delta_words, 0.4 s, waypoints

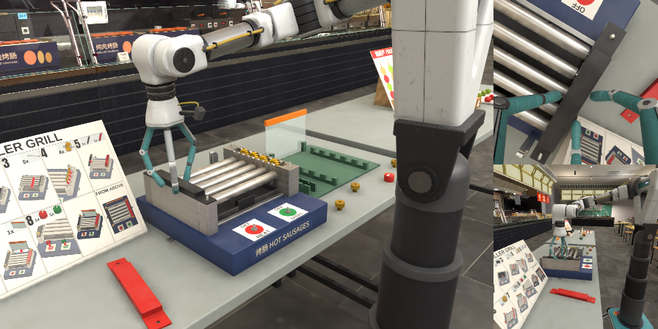R -174 402 905, 4 100 5, -72 6 -69, 49, tips 0 -31 199, 27 16 199, -26 16 199. Base. Camera 1326, -1 37 93, 100 2 0

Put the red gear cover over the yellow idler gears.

R left 2 up 29 near 5 open 14t500493500i506503500m494503500 B500500500
